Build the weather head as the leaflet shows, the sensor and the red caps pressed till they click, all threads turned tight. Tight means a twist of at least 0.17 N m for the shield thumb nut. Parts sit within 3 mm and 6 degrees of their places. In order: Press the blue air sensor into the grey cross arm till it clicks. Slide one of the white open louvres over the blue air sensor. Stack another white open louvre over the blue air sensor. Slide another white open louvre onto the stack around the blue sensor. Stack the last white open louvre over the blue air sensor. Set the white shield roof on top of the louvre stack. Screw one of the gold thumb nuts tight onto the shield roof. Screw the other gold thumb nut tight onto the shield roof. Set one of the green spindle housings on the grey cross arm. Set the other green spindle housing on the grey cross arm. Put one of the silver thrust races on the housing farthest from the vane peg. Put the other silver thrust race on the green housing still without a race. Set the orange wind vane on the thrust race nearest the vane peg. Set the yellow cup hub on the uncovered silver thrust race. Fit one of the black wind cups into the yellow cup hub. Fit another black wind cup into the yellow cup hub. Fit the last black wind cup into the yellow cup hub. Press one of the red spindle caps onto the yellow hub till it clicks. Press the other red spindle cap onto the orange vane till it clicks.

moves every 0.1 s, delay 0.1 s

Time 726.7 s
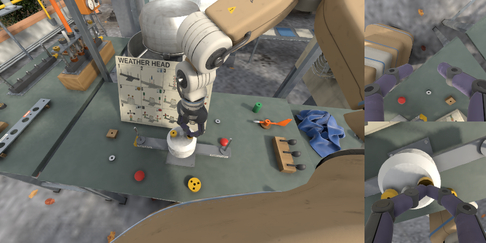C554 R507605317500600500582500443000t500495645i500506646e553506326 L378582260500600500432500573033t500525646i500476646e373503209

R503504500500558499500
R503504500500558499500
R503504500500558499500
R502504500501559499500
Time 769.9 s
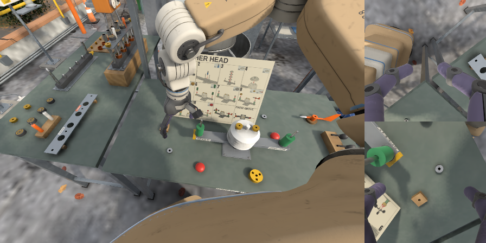C554 R497605323500600500427500431105t500439646i500560647e545511326 L378582260500600500432500573033t500525646i500476646e373503208

R492531495t500505500i500489500
R492532495t500506500i500489498
R492532495t500507500i500489494
R493532495t500508500i500488489e483522496
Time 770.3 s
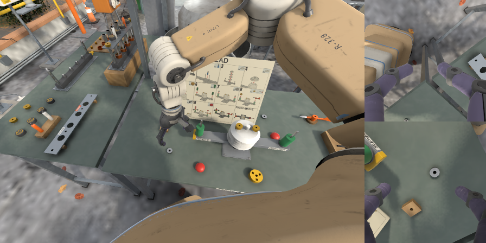C554 R492619321500600500427500431085t500446646i500547647e538521326 L378582260500600500432500573033t500525646i500476646e373503207

R492531495t500508499i500487486
R493530495t500508496i500489489
R494527496t500508493i500491494
R495519497t500508490i500498498
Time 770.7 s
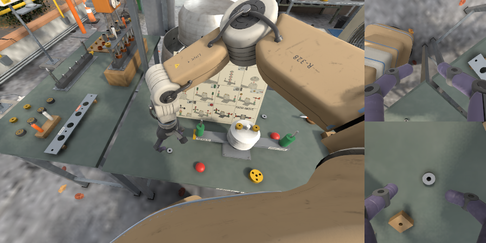C554 R488633319500600499427500431058t500456645i500531633e532531324 L378582260500600500432500573033t500525646i500476646e373503208

R498510498t500512487i500497499
Rt500510491
R502499499t500508495
Rt500503501
